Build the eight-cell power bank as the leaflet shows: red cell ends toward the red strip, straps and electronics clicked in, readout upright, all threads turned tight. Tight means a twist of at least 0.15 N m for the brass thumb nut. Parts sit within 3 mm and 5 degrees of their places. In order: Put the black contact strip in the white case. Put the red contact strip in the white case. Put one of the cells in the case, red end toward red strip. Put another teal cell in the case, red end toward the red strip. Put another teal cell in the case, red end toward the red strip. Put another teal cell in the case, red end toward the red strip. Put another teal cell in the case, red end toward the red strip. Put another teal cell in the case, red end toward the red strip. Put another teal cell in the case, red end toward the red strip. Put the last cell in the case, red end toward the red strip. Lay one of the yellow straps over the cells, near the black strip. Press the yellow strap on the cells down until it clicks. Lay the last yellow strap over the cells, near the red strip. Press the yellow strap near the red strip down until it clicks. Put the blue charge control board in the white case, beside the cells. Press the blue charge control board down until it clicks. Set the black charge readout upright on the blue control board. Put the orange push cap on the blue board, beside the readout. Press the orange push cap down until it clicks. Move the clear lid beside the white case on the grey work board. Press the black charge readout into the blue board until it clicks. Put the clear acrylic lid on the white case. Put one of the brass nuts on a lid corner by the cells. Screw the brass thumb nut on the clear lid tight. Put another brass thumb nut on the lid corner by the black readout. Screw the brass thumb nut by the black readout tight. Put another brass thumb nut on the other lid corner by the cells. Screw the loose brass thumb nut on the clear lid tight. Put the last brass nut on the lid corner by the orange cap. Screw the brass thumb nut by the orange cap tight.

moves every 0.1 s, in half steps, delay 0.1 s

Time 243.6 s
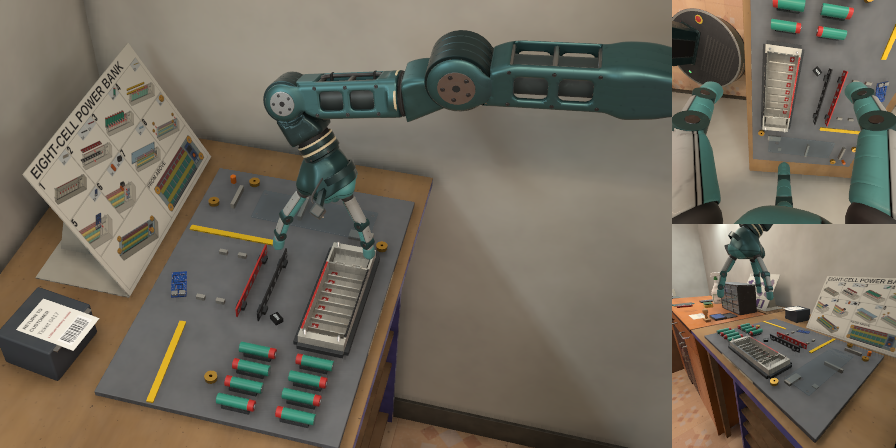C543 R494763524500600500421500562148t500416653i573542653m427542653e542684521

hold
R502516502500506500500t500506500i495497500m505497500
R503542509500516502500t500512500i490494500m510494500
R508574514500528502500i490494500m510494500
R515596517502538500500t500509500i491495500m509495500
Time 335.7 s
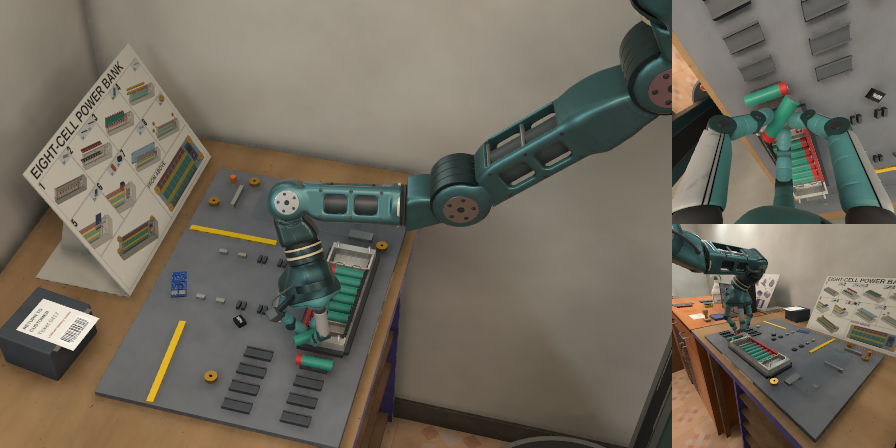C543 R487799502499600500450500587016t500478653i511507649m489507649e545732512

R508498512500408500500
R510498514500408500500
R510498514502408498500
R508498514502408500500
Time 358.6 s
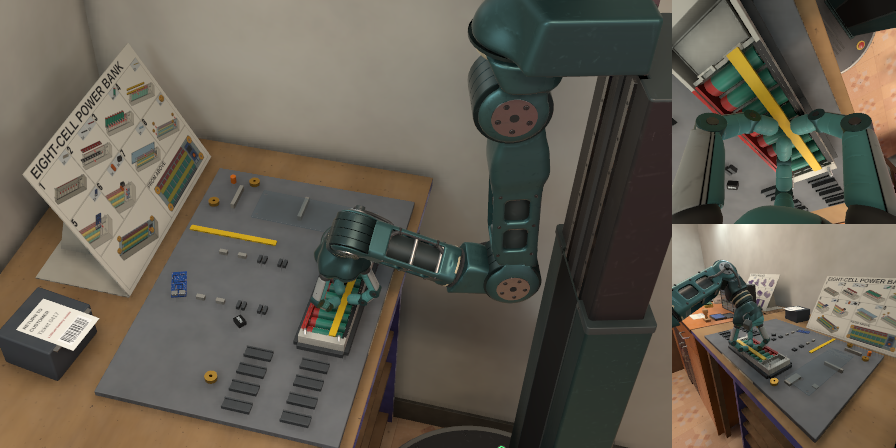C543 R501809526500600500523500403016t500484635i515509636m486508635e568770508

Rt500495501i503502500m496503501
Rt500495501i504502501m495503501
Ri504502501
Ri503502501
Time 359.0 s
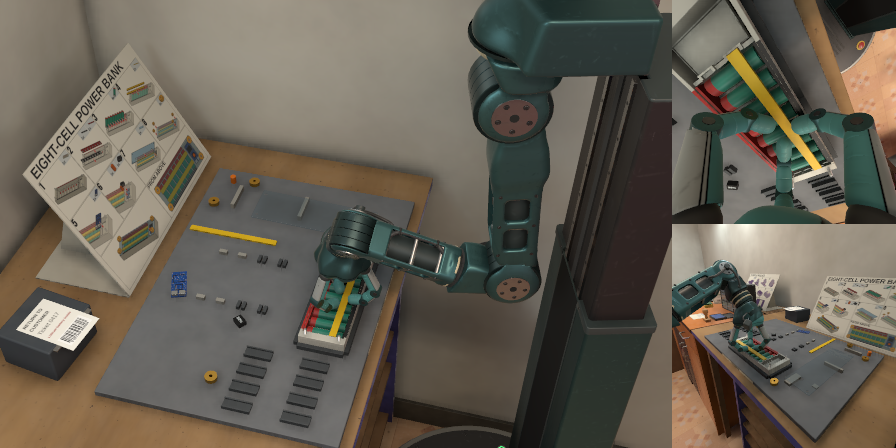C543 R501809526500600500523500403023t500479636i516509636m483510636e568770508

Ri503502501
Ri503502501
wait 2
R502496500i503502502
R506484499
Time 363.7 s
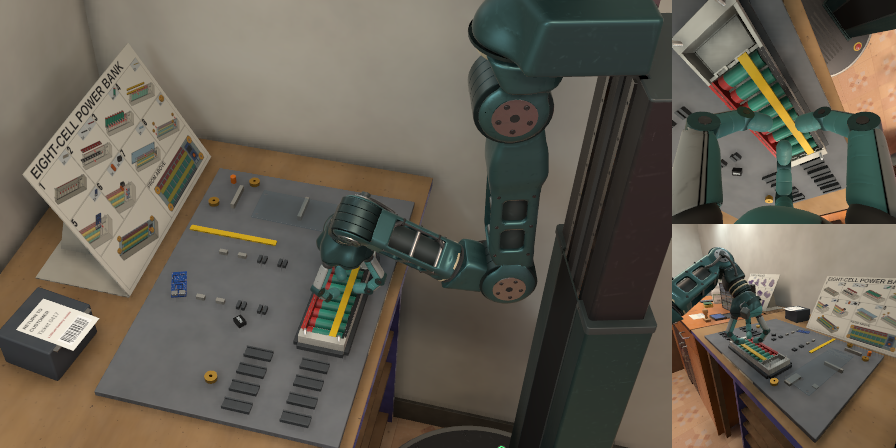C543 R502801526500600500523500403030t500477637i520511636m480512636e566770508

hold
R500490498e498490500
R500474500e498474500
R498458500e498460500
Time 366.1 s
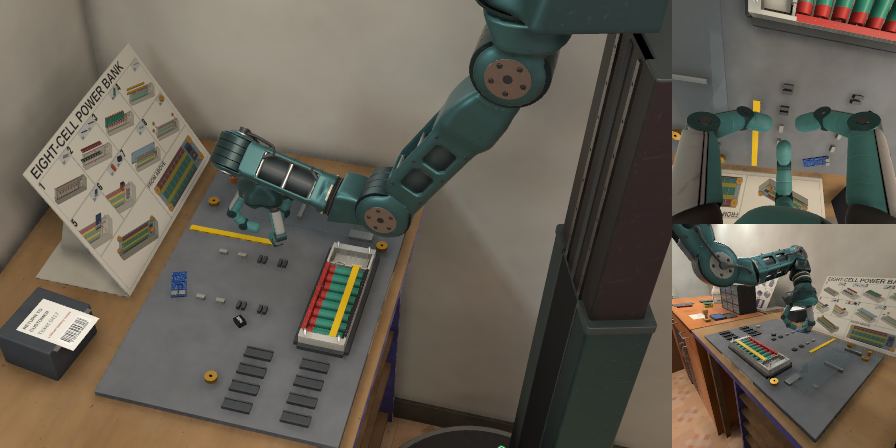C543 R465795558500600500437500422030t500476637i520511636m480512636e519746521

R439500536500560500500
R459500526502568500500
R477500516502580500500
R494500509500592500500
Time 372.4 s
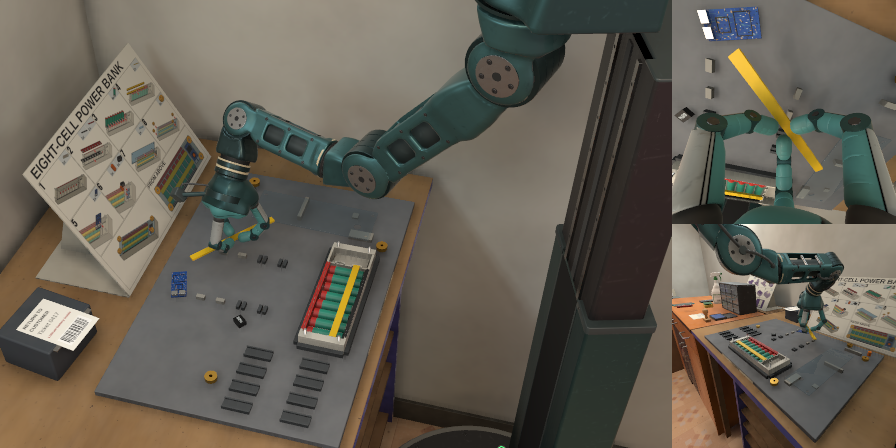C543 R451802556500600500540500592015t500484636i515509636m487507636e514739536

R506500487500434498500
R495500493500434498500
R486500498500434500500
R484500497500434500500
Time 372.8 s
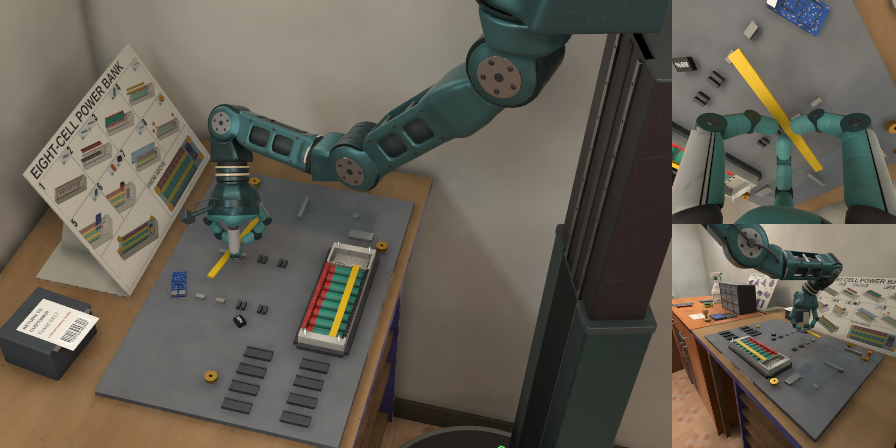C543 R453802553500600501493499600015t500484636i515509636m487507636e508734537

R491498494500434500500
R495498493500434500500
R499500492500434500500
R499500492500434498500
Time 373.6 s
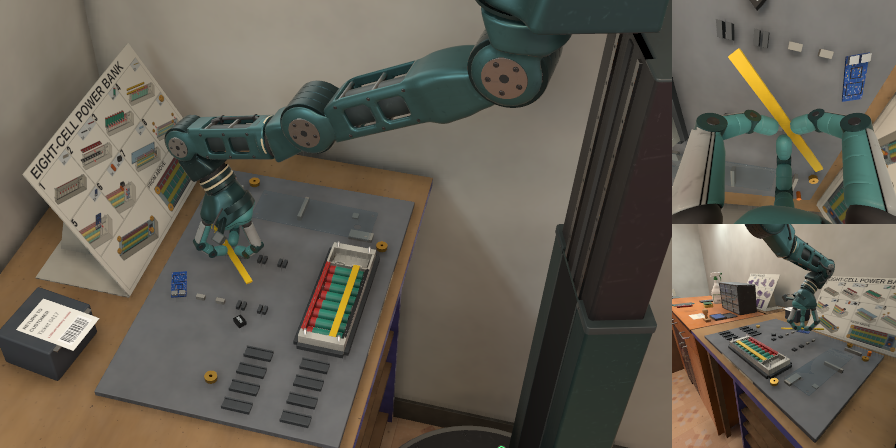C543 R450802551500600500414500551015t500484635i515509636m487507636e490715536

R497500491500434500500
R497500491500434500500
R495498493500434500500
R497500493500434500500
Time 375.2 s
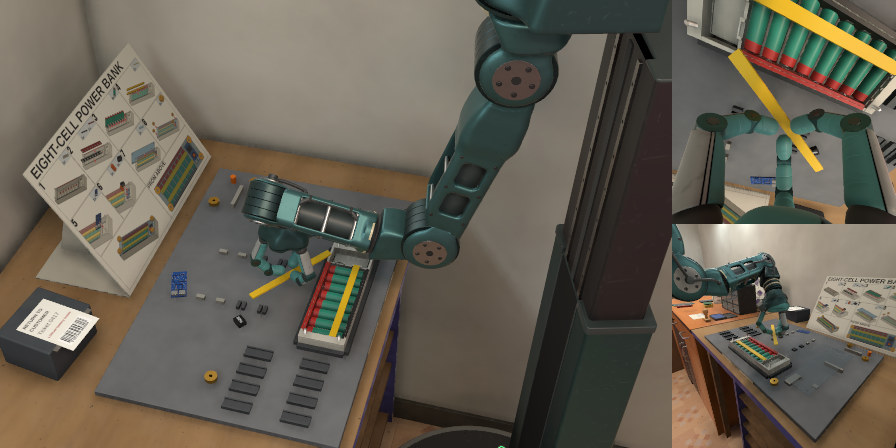C543 R479800535500600500467500406015t500484635i515509636m487507636e538754510

R548448478500436498500
R540450480500440498500
R533458483500448500500
R522474490500468500500
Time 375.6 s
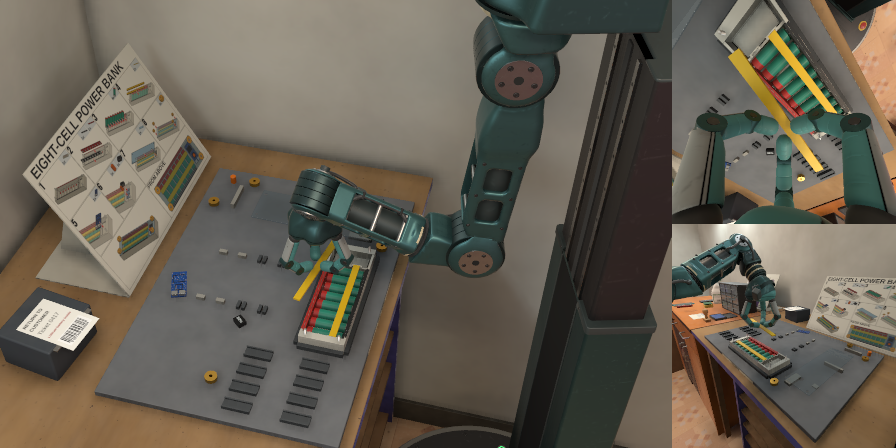C543 R490790530500600500511500401015t500484635i515509636m487507636e553756508

hold
hold
hold
hold
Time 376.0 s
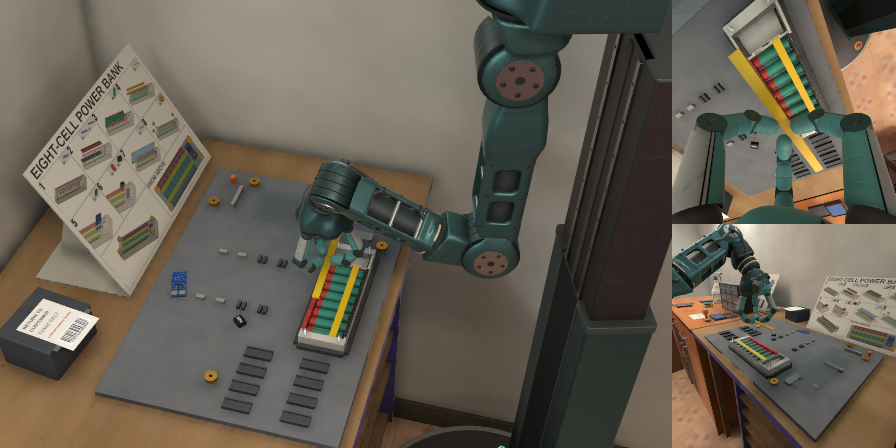C543 R493787529500600501525501403015t500484635i515509636m487507636e558756508

hold
R500504500
R500518500e500518500
R500534500e500536500
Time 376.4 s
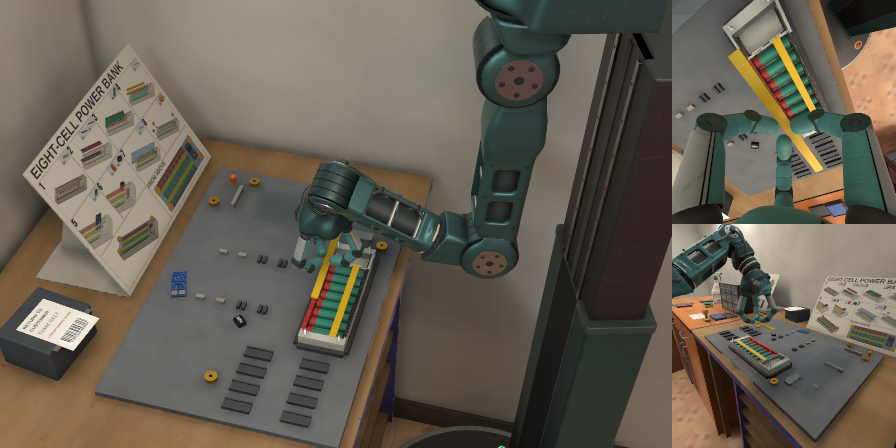C543 R493787529500600500525500403015t500484635i515509636m487507636e557756508

R500548500e502546500
R498552500e504544501
R500550500e504542501
R500538500e500542500
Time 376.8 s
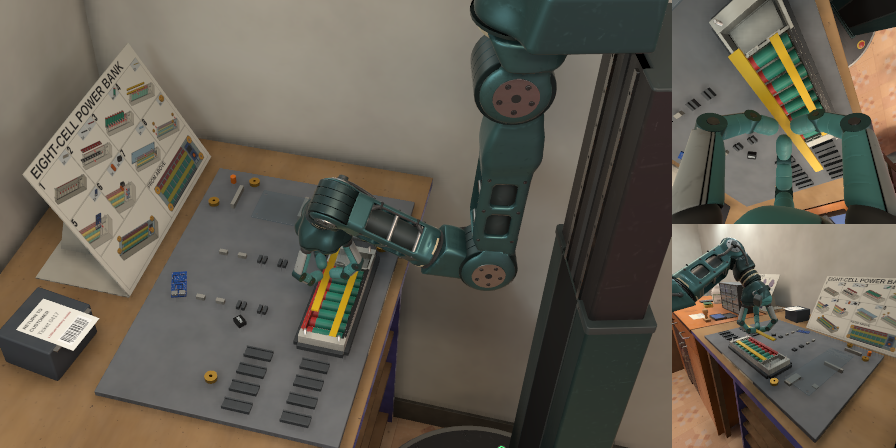C543 R493796529500600500525500403015t500484635i515509636m487507636e558764508

R500522500e496538501
R500508500
hold
hold
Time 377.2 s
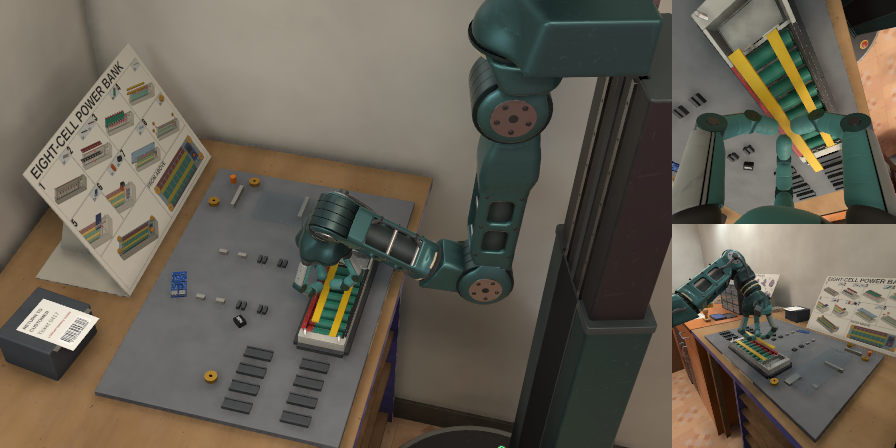C543 R493802529500600500525500403015t500484635i515509636m487507636e557771508

hold
hold
R500512500
R500522500
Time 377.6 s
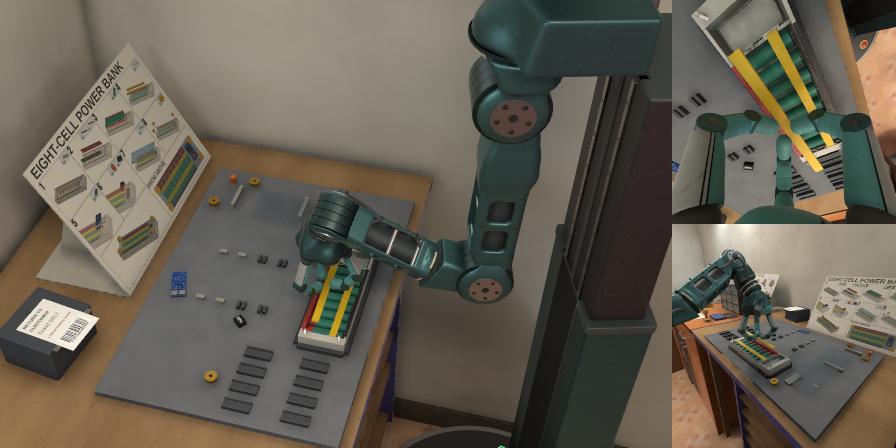C543 R493802529500600500525500403015t500484635i515509636m487507636e557771508

R500520500
R500512500
hold
hold
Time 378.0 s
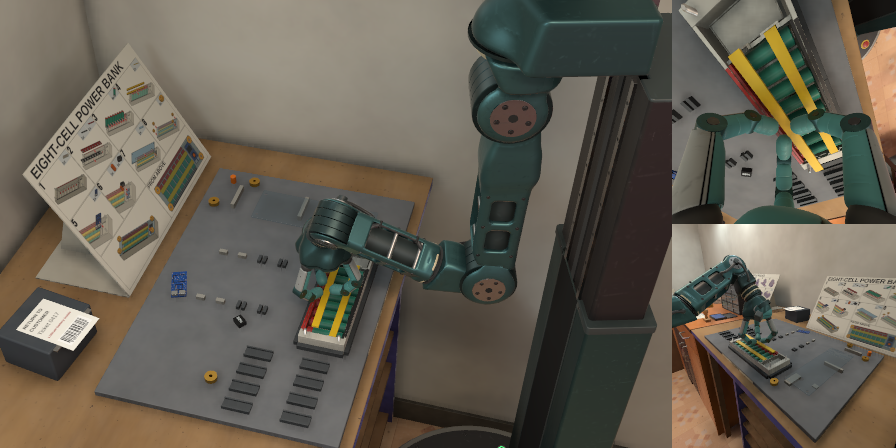C543 R493805529500600500525500403015t500484635i515509636m487507636e559771508

hold
R500508500502502500500
R500518500506506499500
R500520500
R500516500
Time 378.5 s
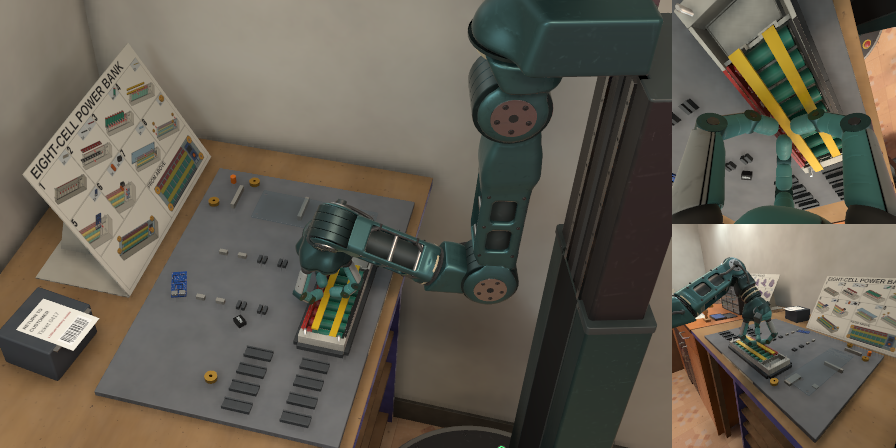C543 R493807529500600502523502403015t500484635i515509636m487507636e559771508

hold
hold
R500502500
hold
hold
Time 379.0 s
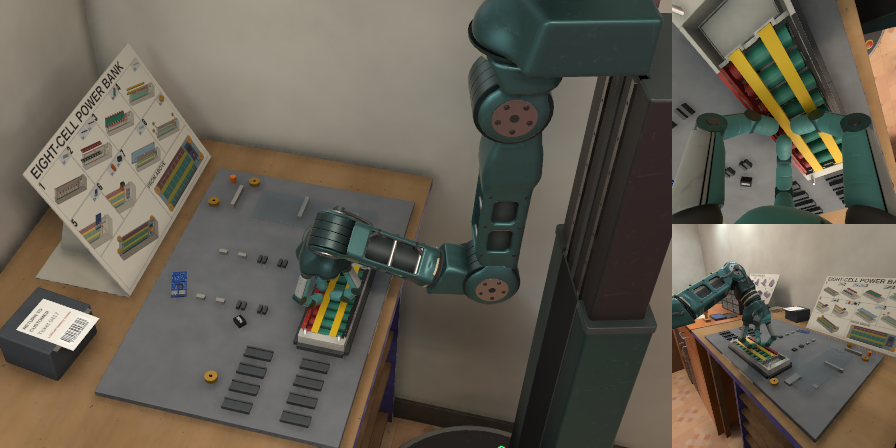C543 R493809529500600503522503403015t500484635i515509636m487507636e560771508

Rm502499498
Rt500498500i499500499m499501499
Rt500496501i502501500m496502500
Rt500496501i503502500m495503500
Rt500497501m495503501
Ri502501501m495503502
hold
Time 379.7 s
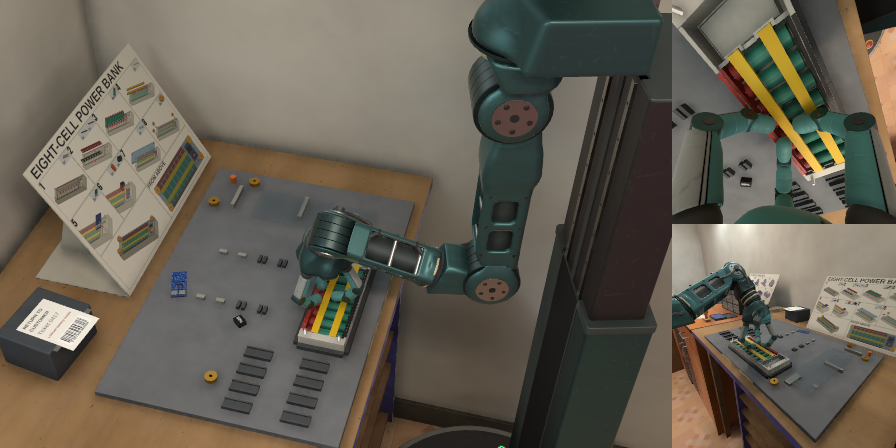C543 R493809529500600503522503403023t500480636i518510636m484509635e560771508

Rm496502502
R502494500498500500500m496502502
R506484499496500501500m496502503
R508482499494502501500
R506488499m501500500
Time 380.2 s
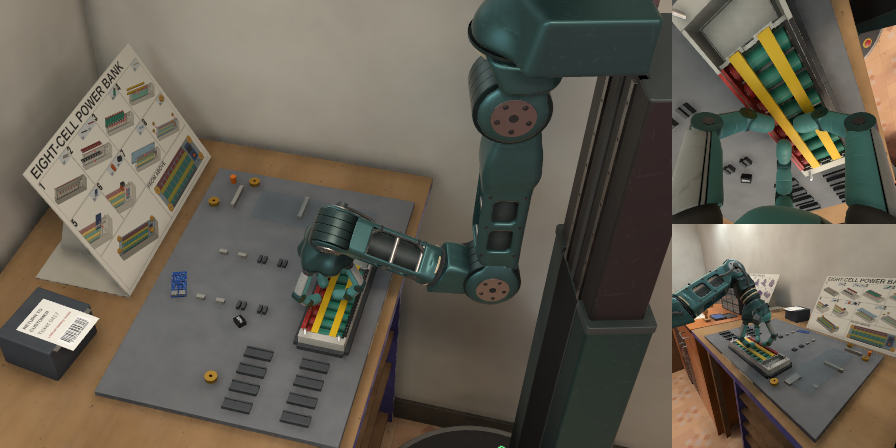C543 R494807528500600501522501402026t500479637i518510637m480512637e560771508

Rm502499499
hold
Rm502499499
hold
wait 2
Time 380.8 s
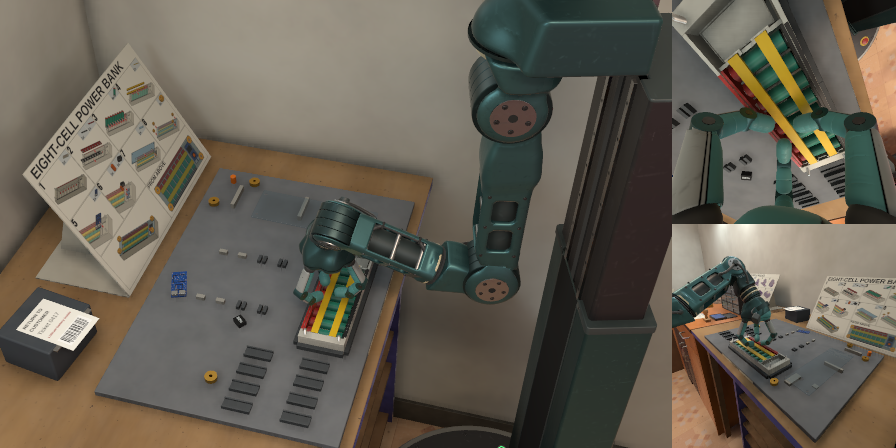C543 R494806528500600500522500402025t500479637i518510637m482510637e560771508

hold
Rt500505500i495497500m504497500
hold
Rt500505500m504497500
Rt500504500i495497500m505497500
Rt500504500i495497500m505497500
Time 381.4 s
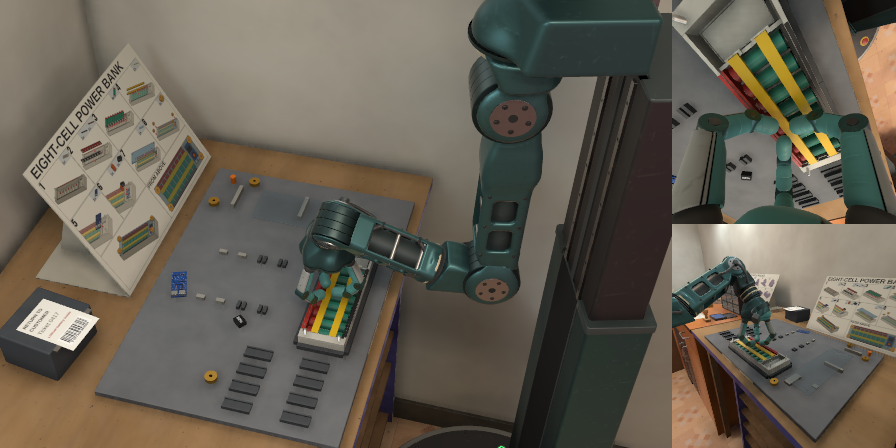C543 R494806528500600500521500402015t500484637i513508637m486508637e560771508

Rt500504500
Rt500505500i495497500m505497500
Rt500505500i495497500m505497500
Rt500505500i495497500m505497500
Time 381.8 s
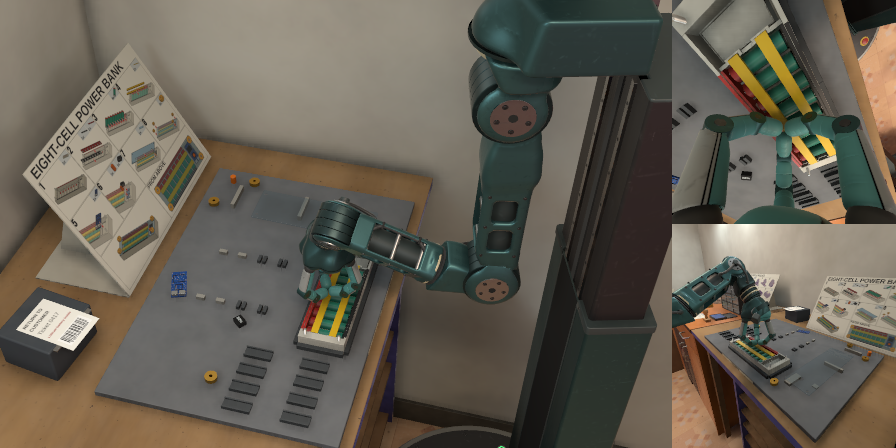C543 R494806528500600500521500402003t500490637i508505637m491505637e560771508

Rt500505500i496498499m504498499
R500506500t500503498i495497497m504497497
R498516500t500503497i495497496m505497496
R498522500t500503497i494497496
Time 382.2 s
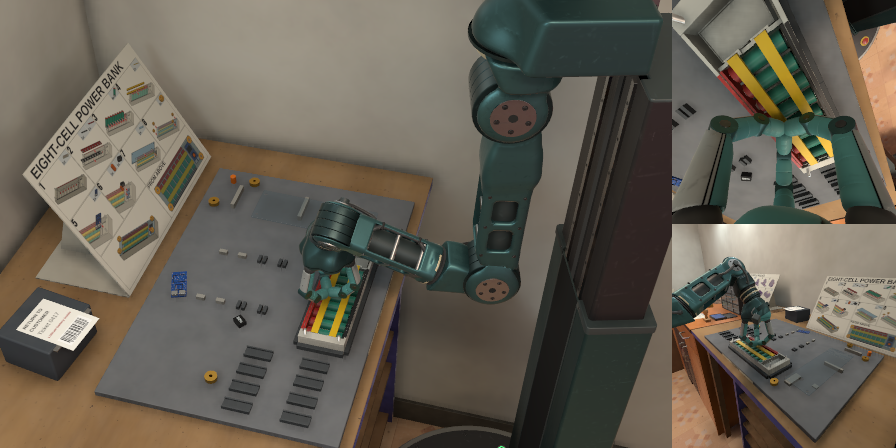C543 R494807528500600500521500402000t500492638i507504639m493504638e560771508

R498520500
R500524500
R500532500m505497498
R500534500
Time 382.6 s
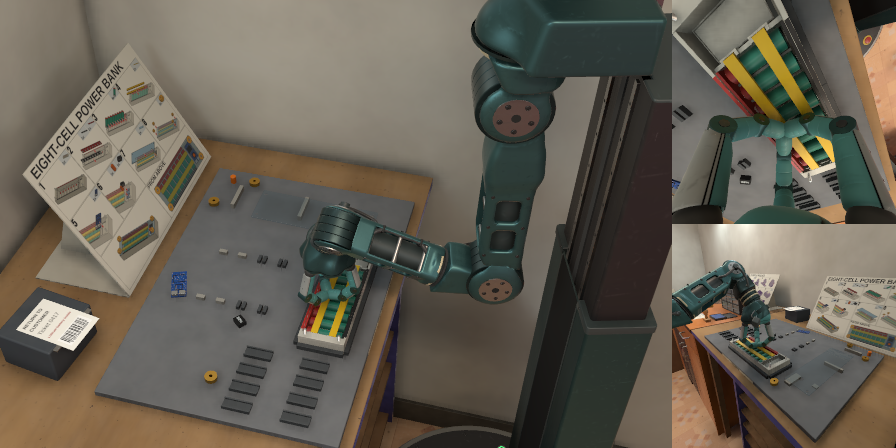C543 R494809528499600500521500402000t500493635i507504636m493504636e561771508

Rt500507497i489494494m510494494
Rt500511494i484491489m516491489
Rt500513492i481489486m518489486
hold
R498516500t500509494i485491489m515491489
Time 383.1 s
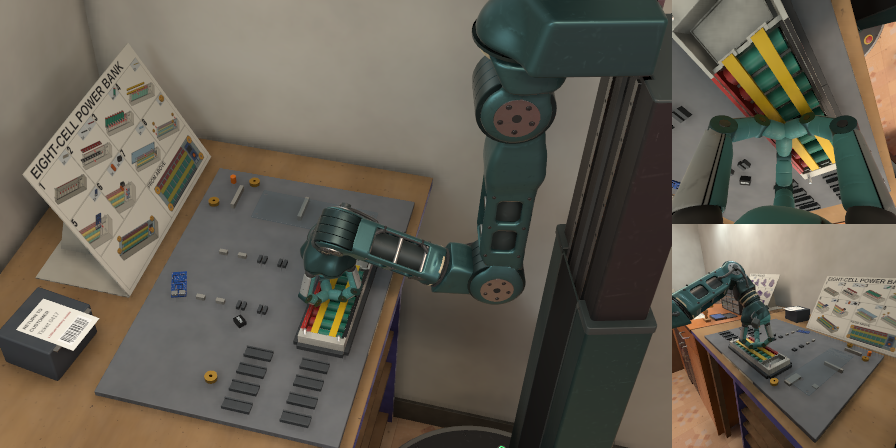C543 R494809528498600500521500402000t500494634i507504635m493504635e561771508

R496494499t500495500i499499497m501499497
R477472504500496498500t500480502i515509501m485509501
R447454511502492500500t500475502i521512501m479512501
R422460515500488500500
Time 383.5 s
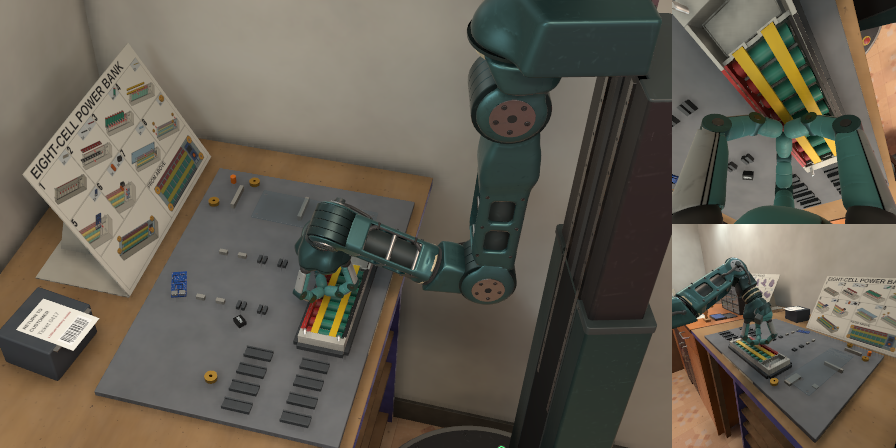C543 R491805529500600500523500403012t500483635i512507635m488507635e559771508

R404478518500484500500i512507501m488507501
R393492520500482500500i505503500
R391498520500482500500
R393500520500484500500
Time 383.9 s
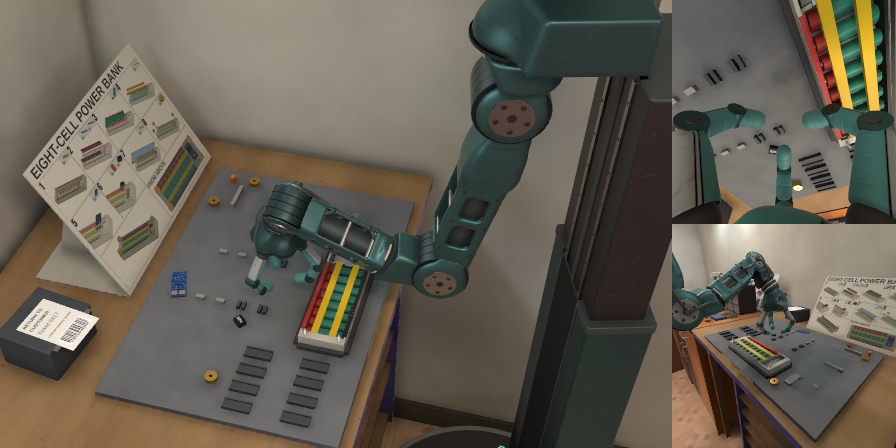C543 R471801533500600500534500406047t500468637i527516637m473516636e540769510

R393498520502484502500
R393498520502482502500
R393498520500482502500
R393498520500484502500
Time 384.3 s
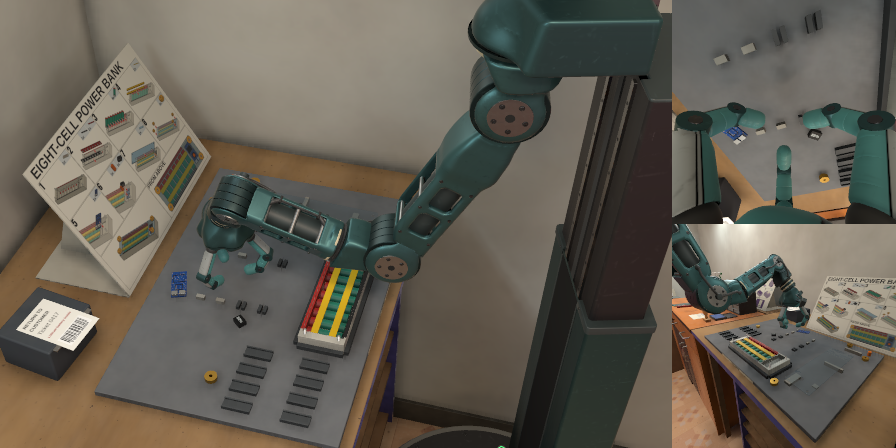C543 R448801537501600500546500411047t500468637i528516636m472516636e521763513

R395498519500484502500
R408500515500486502500
R429498512500488502500
R454502508
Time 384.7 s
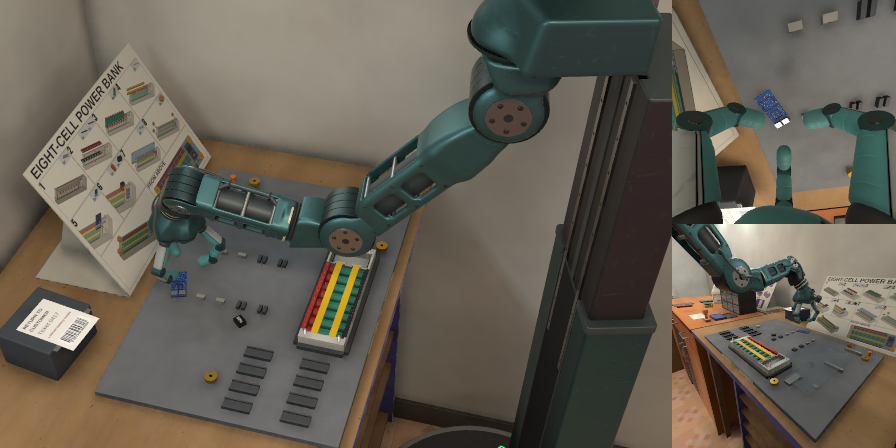C543 R428801541501600499555499417047t500468637i528516636m472516636e503751516

R479508505
R496512501502500502500
R502510500
hold
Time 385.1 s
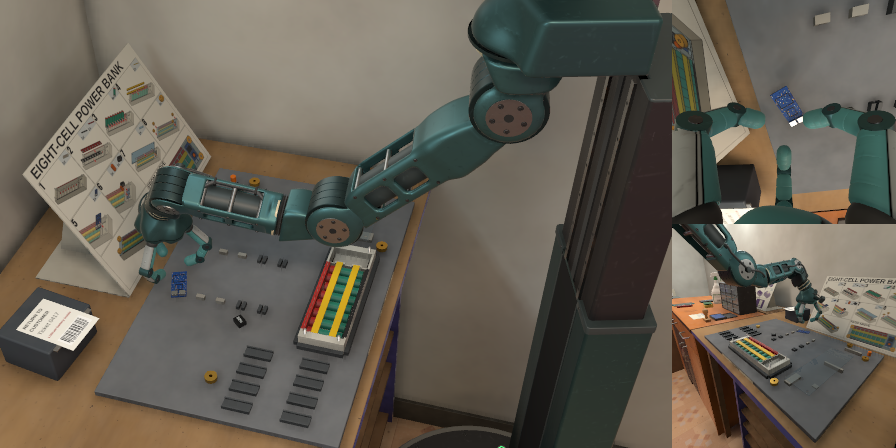C543 R423802542500600500557500418047t500468637i528516636m472516636e498747517

hold
hold
hold
R500526498500498500500
R501552496500496500500
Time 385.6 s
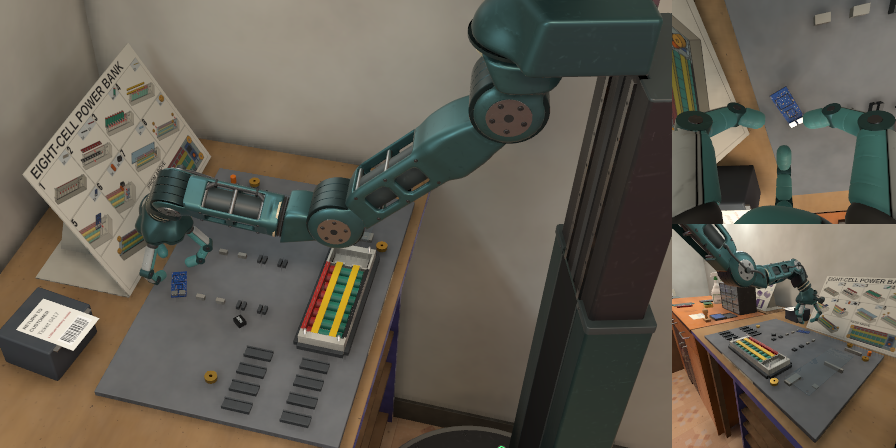C543 R423803542500600500557500418047t500468637i528516636m472516636e499747517

R501562496500496500500
R498554498
R500532498
R500512500
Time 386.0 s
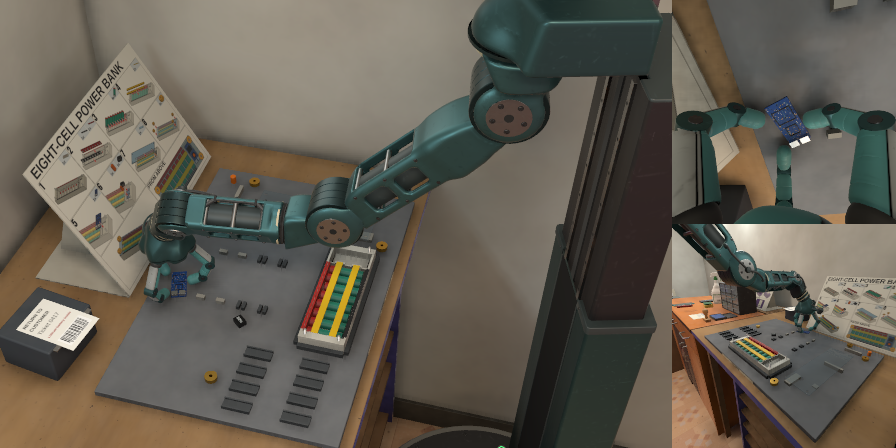C543 R424815541500600500559500419047t500468637i528516636m472516636e498747517

hold
hold
Rt500502500i498499500m502499500
Rt500504500i496498500m504498500
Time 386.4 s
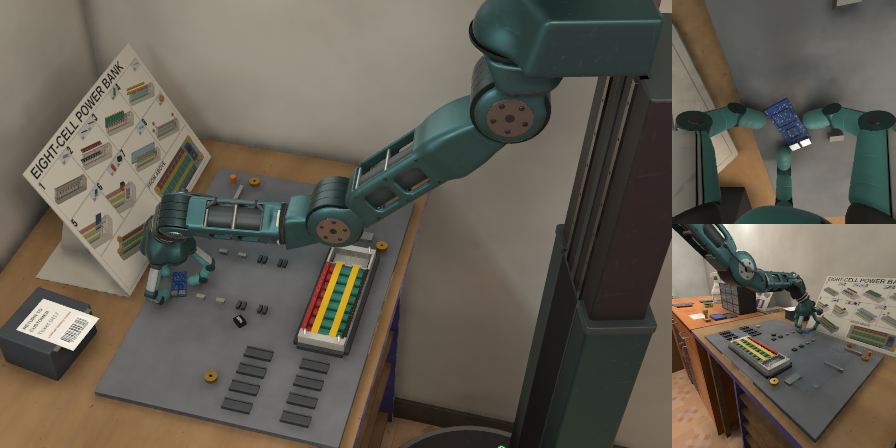C543 R423815541500600500559500419047t500468636i528516636m472516636e498747517

hold
Rt500506500i496498500m504498500
Ri496498500m504498500
Rt500504500i496498500m504498500
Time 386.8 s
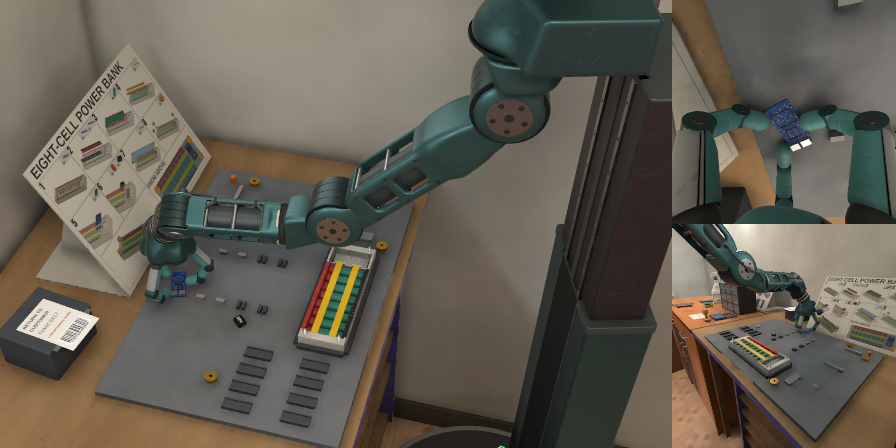C543 R423815541500600500559500419038t500473636i524514636m476514636e498747517

Rt500503500i500500501m504498500
Rt500499499i498499499m501499499
Rt500501498i496498498m503498498
hold
Rt500502499i495497498m504498498
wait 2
R502490500
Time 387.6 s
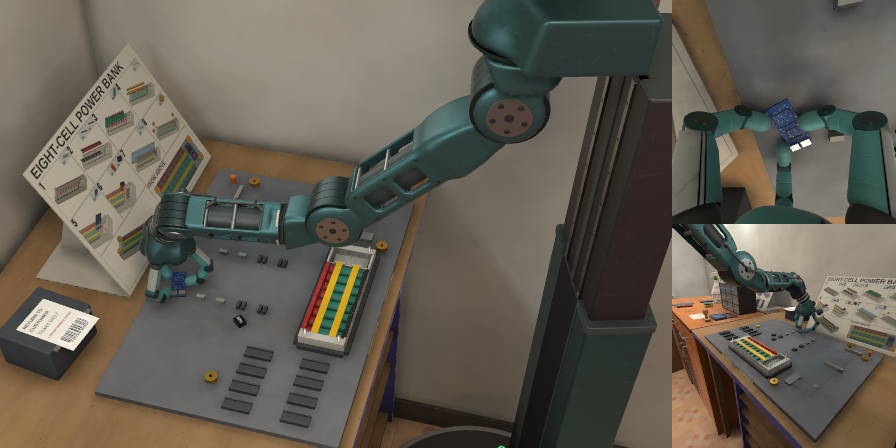C543 R423815541500600500559500419035t500474636i523514636m478513636e498747517

R502476500
R500458500
R498448500m503498499
R498448500
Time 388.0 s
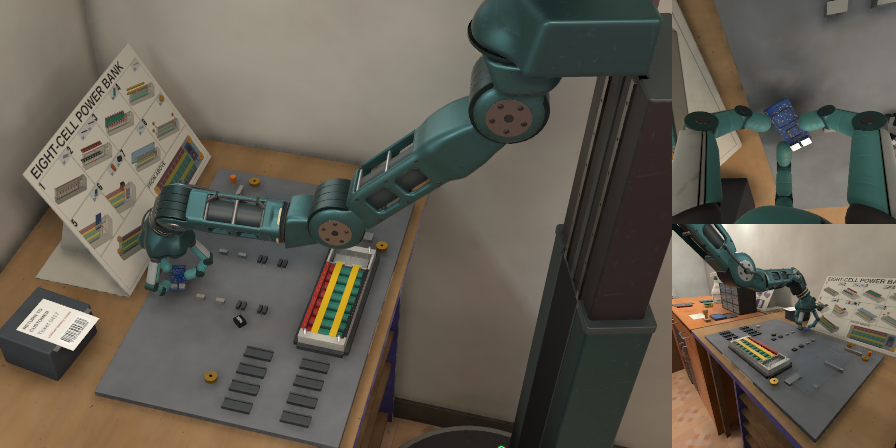C543 R424809541500600500558500419035t500475636i523513636m479512636e499748517

R500456500
R500474500
hold
hold
